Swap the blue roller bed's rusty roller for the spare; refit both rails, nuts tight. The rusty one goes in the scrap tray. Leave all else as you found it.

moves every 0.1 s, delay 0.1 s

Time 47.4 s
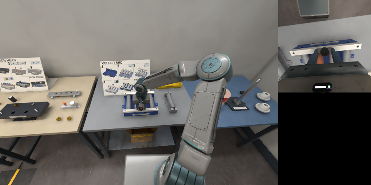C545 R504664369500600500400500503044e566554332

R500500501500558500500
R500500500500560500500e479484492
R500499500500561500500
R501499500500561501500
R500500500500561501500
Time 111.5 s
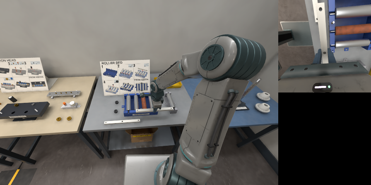C545 R532658359500600500493500600020e553531306

R528536491
R514543496
R505539499
R501530499
R500523500
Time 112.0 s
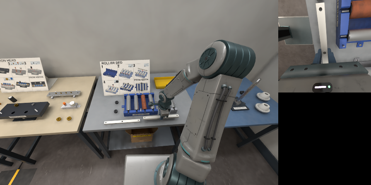C545 R540677357500600500493500600020e556540319

R500516500
R500510500500500500523
R500504500
R500501500
hold
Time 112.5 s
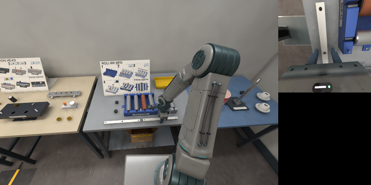C545 R540682357500600500493500600043e555542323

hold
hold
R500494500
R500487500
R501475499
R500465500500501500500
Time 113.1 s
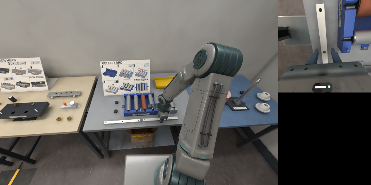C545 R540678357500600500493500600043e556539318

R497456503500506500500
R491453509500513500510
R480464523500530501500
R469479536500546501500
R462492544500555501500
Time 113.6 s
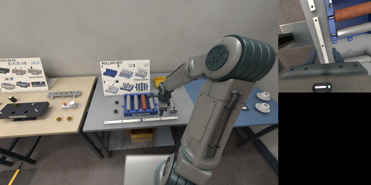C545 R535657364500600500524500597053e551532310

R460497545500558501500
R461500544500559501500
R463501542500556501500
R470503535500546500500
R478504526500534500500
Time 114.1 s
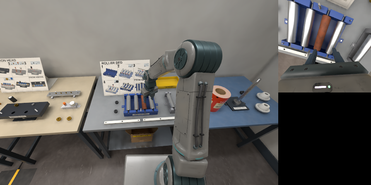C545 R517656384500600500592500538053e538539321

R488503514501519500500
hold
hold
hold
R501511500
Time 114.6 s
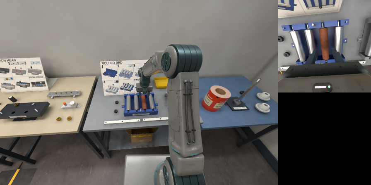C545 R511658391500600500600500507053e532543326

R501523500
R501533500
R500535501
R500528500
R500517500
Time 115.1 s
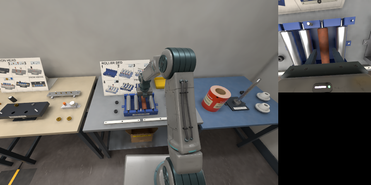C545 R511670391500600500600500507053e531548332

R501508500
hold
R500501500
R500500500500500501460
R500500500500500501460
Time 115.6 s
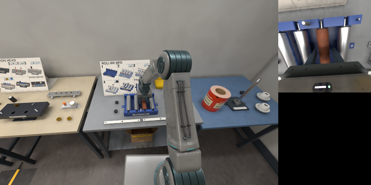C545 R511675391500600500600500507053e530551334

R500500500500500500460
R500500500500500500490
R500500500500500500490
R500500500500500500490
hold
hold
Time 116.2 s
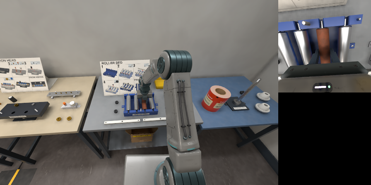C545 R511675391500600500600500507035e531551334

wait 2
R501495499
R501489499
R500480500e506491491
R500473500
R500469500
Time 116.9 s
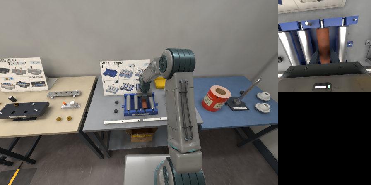C545 R511667391500600500600500507035e532547331

R502469502500502500500
R513473514501509500500
R526479528503518501500
R537489539505525502500
R541496544505529502500
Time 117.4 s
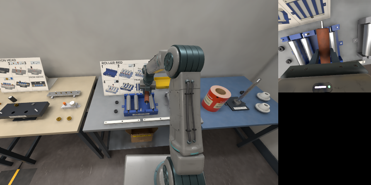C545 R518656399499600503599501489035e534544327

R543498546505531502500
R543499546506531503500
R543499545506531504500
R543499546506530505500
R543499547506530505500
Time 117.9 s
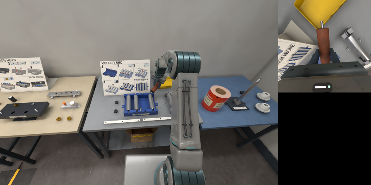C545 R540655423499599513578509438035e540553337

R543498546506530505500
R543498546506530506500
R543499545506530507500
R540503543505528507500
R537505540505526507500
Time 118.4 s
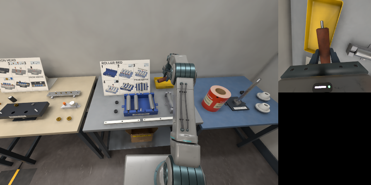C545 R565656449498597524528524407035e550577351

R528513530504520505500
R518520519503512503500
R508517509502505502500
R503507503
hold
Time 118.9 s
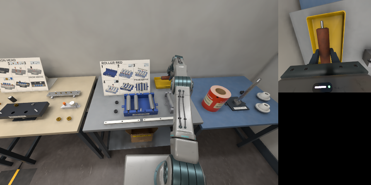C545 R574663458498596528507528404035e555595356

hold
hold
hold
R499510496
R499521494
R499527495
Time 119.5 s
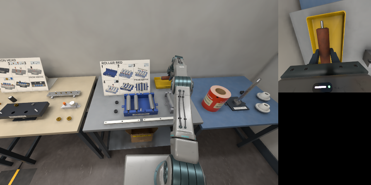C545 R573666457498596528507529404035e555594356

R500525498
R500522500
R500516500
R500510500
R500507500500500500510
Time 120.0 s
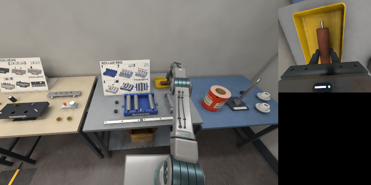C545 R573677457498596528508529404035e555598357

R500503500500500500509
hold
hold
hold
hold
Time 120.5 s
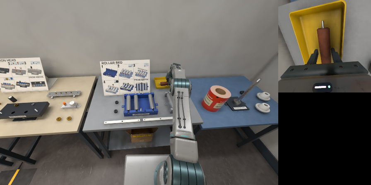C545 R573679457498596528508529404044e555599357

R500495498
R500487496
R500475493
R501467490
R500460487499495498500
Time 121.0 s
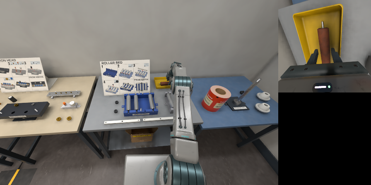C545 R573672455498596529508529405044e555589355

R498459481498489496508
R496469467496476493500
R494483452494464491500
R494494443492458490500
R493499441492456490500e506459472
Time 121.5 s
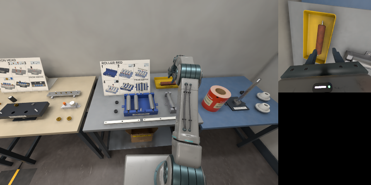C545 R572657441498597523540522411052e554569347

R493501441492455491500e510465472
R494501441491454493500e509470473
R494501441491455494500e508474474
R494501444491457496500e507477475
R495501454493464498500e506483480
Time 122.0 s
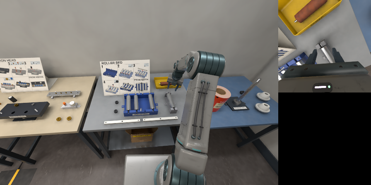C545 R568657407500600507597502475052e558548329

R497501466494473499500e505488486
R498501482496486499500e503494493
R500500494498495500500
hold
R500501500
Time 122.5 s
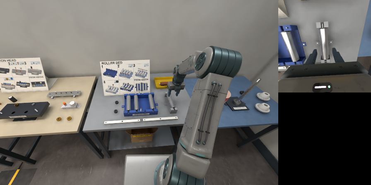C545 R567657395500600500600500508052e560545325

hold
R499508500
R499515500
R499522500
R499524500
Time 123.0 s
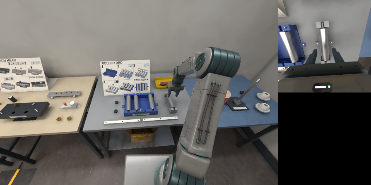C545 R567660395500600500600500508052e560546326

R500528500
R500528500
R500523500
R500515500
R500508500
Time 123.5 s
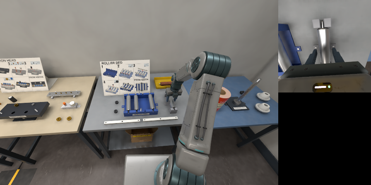C545 R566674395500600500600500508052e561553332

R500504500
R500501500
hold
R500499500500500500460
R500500500500500500460
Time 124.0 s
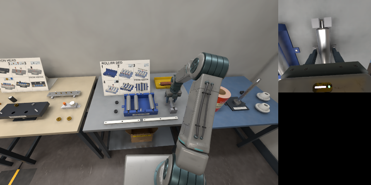C545 R566676395500600500600500508047e561554333

R500500500500500500465
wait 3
R500495500
R500489500
R500480500
R499473500
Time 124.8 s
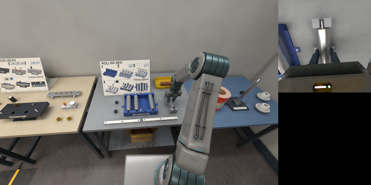C545 R566673395500600500600500508035e561552331

R490465499
R479462498
R462473497
R449488496
R442498495
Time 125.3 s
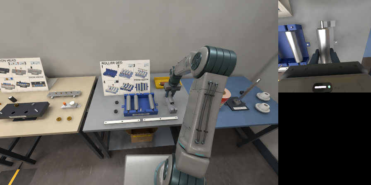C545 R555658395500600500600500507035e552544326

R441499495
R441499495
R442499496
R443502496
R447506496
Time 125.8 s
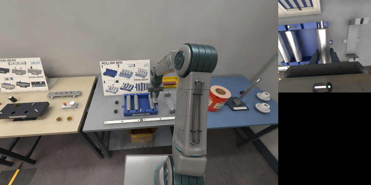C545 R524658392500600500600500507035e538543326

R463514497
R481519499
R495514500500501501500
hold
R500499499
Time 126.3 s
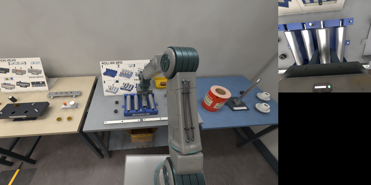C545 R511665391500600500600500507035e532546330

hold
hold
hold
R500503500
R500507500500499499500
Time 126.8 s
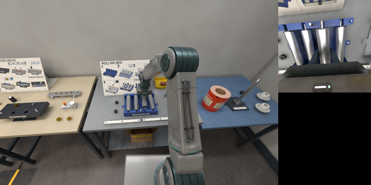C545 R511666391500600500600500507035e532547330

R500509500
R500508500
R500510500
R500512500
R500513500
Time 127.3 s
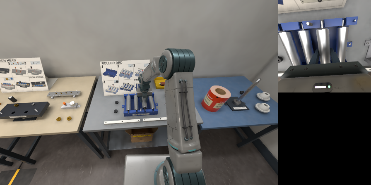C545 R511672391501600500600500508035e531549333

R500512500
R500510500
R500507500
R500503500
hold
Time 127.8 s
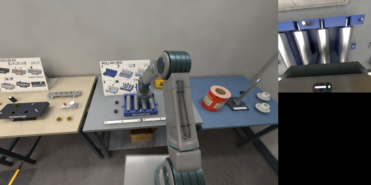C545 R510676392501600500600499507035e530552335

hold
R500502500500500501517
hold
R500502500500500500500
hold
R500497499
